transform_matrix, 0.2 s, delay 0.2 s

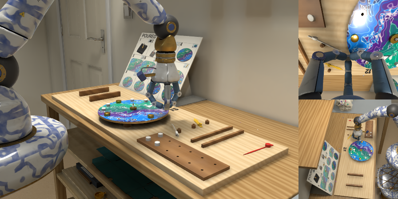R 511 -94 68, -1 0 -100, 50 87 -1, 8, tips 0 -12 132, 10 6 132, -11 6 132. Base. Camera -52 -783 355, 57 78 -28, 81 -59 -1
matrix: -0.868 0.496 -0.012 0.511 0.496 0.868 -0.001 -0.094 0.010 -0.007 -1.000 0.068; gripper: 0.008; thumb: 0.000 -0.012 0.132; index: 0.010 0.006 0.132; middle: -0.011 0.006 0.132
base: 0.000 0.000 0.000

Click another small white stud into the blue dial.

matrix: -0.869 0.495 -0.007 0.551 0.495 0.869 0.003 -0.034 0.008 -0.001 -1.000 0.066; gripper: 0.000; thumb: 0.000 0.002 0.121; index: -0.009 -0.005 0.114; middle: 0.009 -0.005 0.114
